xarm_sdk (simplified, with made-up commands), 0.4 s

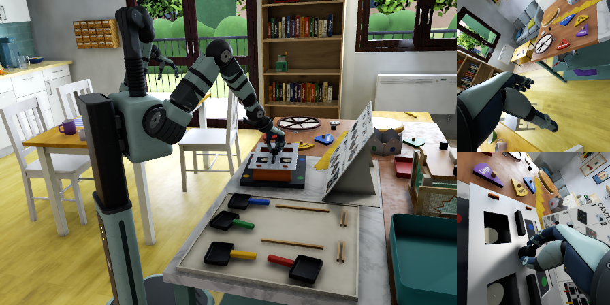R 531 -194 952, 0 0 -100, 100 -4 0, 21, tips 12 22 104, 20 55 105, 5 55 105, -8 35 48. L 345 423 1201, 0 0 -100, -100 0 0, 81, tips 13 10 103, 18 -89 104, 3 -89 105, -11 -90 102. Base. Camera -368 -1379 1518, 46 81 -36, 86 -51 -5
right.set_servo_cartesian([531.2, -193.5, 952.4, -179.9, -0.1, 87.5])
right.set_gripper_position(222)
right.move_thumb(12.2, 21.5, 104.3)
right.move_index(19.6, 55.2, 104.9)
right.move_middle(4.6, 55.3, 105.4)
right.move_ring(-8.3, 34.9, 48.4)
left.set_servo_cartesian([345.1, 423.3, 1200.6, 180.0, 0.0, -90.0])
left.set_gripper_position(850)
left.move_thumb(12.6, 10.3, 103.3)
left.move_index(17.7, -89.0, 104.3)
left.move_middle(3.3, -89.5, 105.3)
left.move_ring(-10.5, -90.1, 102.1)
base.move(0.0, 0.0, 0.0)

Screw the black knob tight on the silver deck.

right.set_servo_cartesian([532.9, -192.8, 952.7, -179.9, 0.0, 40.2])
right.set_gripper_position(67)
right.move_thumb(14.2, 39.5, 99.3)
right.move_index(19.0, 47.2, 102.9)
right.move_middle(4.7, 44.5, 101.5)
right.move_ring(-8.3, 35.9, 47.4)
left.set_servo_cartesian([345.7, 424.2, 1200.0, 180.0, 0.0, -90.0])
base.move(-0.1, -0.1, 0.0)
